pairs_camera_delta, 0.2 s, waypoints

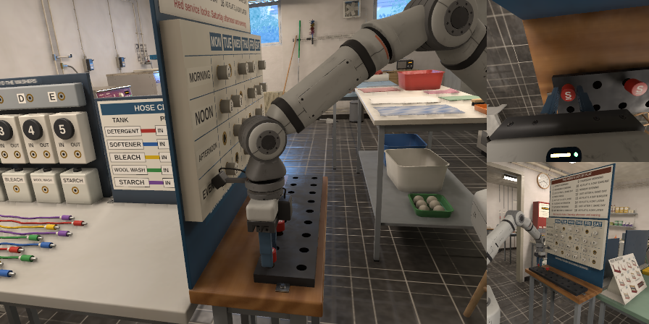R 49 173 658, 8 96 28, 24 -29 93, 34. Camera 1249, -7 -96 -28

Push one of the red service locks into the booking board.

position x=+0 y=+0 z=+0 grip=-33
